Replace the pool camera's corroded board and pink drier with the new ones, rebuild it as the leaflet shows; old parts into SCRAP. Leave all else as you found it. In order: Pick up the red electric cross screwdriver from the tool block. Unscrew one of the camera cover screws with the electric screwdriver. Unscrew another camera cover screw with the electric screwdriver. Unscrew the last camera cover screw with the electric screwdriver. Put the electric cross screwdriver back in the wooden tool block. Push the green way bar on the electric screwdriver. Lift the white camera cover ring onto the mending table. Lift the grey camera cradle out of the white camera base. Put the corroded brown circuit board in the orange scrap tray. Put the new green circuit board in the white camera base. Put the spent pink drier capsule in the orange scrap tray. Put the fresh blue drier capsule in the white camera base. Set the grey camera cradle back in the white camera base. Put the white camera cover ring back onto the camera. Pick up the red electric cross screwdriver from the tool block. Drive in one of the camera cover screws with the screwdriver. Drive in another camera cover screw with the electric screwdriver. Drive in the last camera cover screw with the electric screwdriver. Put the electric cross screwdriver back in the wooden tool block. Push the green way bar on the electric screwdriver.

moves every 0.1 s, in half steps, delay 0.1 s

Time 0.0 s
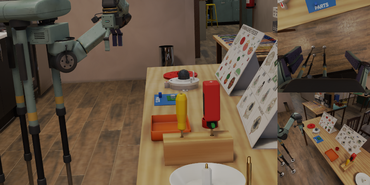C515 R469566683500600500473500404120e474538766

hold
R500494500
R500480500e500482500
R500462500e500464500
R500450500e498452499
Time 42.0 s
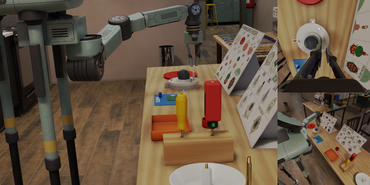C515 R560595723500600499600500496013e478545689

hold
hold
hold
R502510501
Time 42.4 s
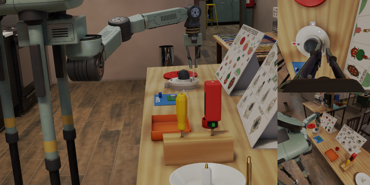C515 R560597724500600500600500496013e478546689

R502524501498498499500
R502540501
R500542500500500500487
R500526500
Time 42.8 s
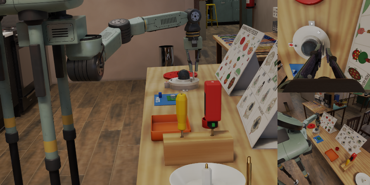C515 R561602724500600500600500497013e477549690

R497510501
hold
hold
hold
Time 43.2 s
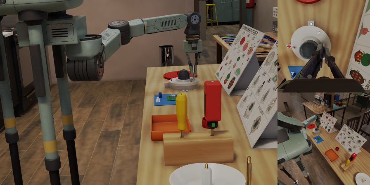C515 R560605724500600500600500497005e477550690

hold
hold
R500474500
R500448500
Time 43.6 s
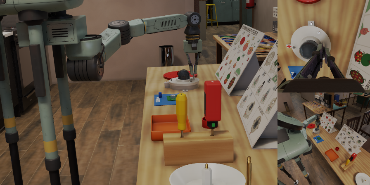C515 R560604724500600500600500497004e477550690

R501428498
R503424492
R511426464
R518434429e503456483
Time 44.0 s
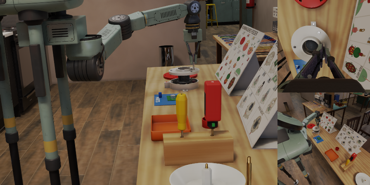C515 R561590723501600500600499497004e478544688

R530466396e499466487
R533504379
R535536376
R534546377
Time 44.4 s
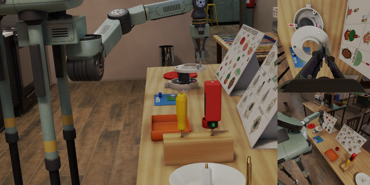C515 R567586701500600501600500497004e478538686

R533550379
R531552378
R532554381
R534558382
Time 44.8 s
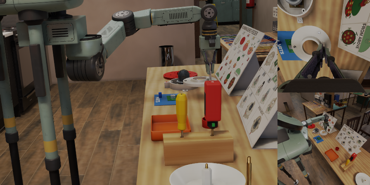C515 R574596676500600500600500497004e483540685

R526560405500500500500
R519558425
R510542461
R504526486500500500510
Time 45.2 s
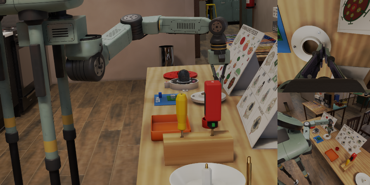C515 R579608658500600501600500497004e491544682

R500510500500500500507
hold
hold
hold
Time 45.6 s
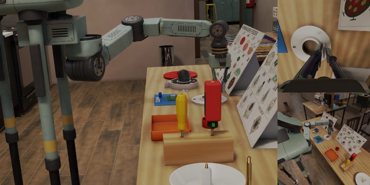C515 R579611657500600501600500497013e492546682

hold
R500484500
R497466505500496500540
R486454534500476500540
R470452566498452499540
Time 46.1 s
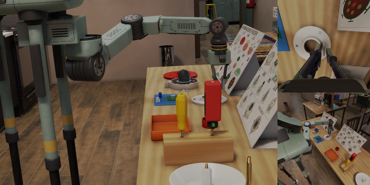C515 R579606658500600501600500499017e492544682

R460460591498434499540
R456470600500426500540
R452476611499420502540e442492521
R448478618499422502540e444504522
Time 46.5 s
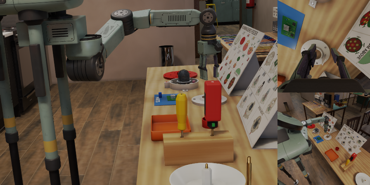C515 R570598677501600501589499546051e481539685

R445482622500422500500
R444484623502420501500
R446494620500422500500
R447504623500424500500
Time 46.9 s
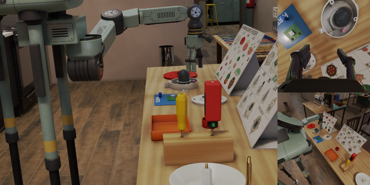C515 R559594702500600500549500587086e470539689

R452514611500430500500
R459516592502442501500
R474512557502464501500
hold
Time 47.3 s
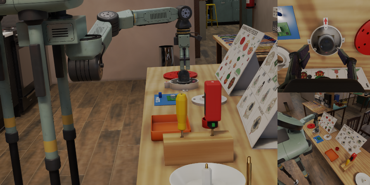C515 R549597724500600500505500600086e465540691

hold
hold
hold
R500500500
R500514500
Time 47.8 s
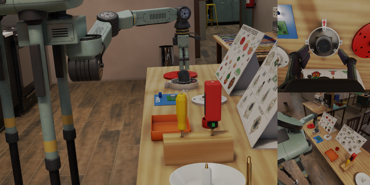C515 R549597724500600500503500600086e465540691

R499540502
R501564503
R501574503500502500500
R500566500
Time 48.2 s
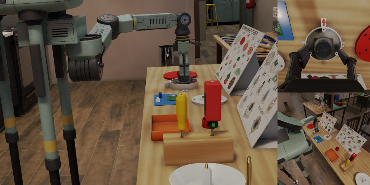C515 R549606725500600500503500600086e464543692

R500550500
R500528500
hold
hold
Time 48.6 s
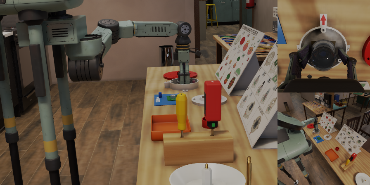C515 R549616725500600500504500600086e464548693

hold
R500500500500500500476
hold
hold
hold
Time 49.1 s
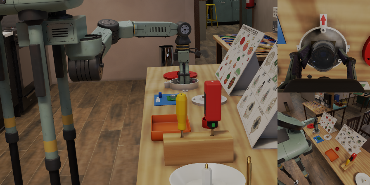C515 R549615725500600500504500600082e464549693

hold
hold
hold
hold
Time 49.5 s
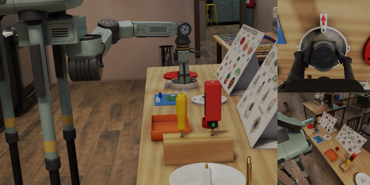C515 R549615725500600500504500600072e464549693

hold
hold
R500478500
R505458496
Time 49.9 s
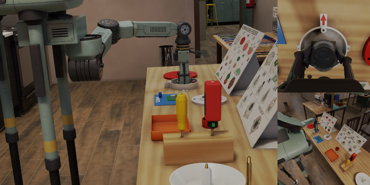C515 R549615725500600500504500600071e464549693

R524448473
R551458445
R574474419
R580492413
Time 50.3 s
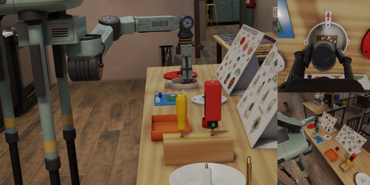C515 R554607719500600500504500600071e468544691

R583512408
R579530415
R560552434
R537560459
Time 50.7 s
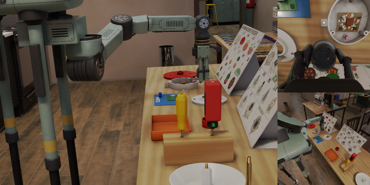C515 R570609701499600500504500600071e482545687

R516548482
R506526494499500497514
R500510500
R499504502500500500500
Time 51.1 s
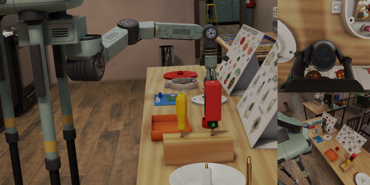C515 R576618696500600500504500600072e486549687

R499500502
hold
hold
hold
hold
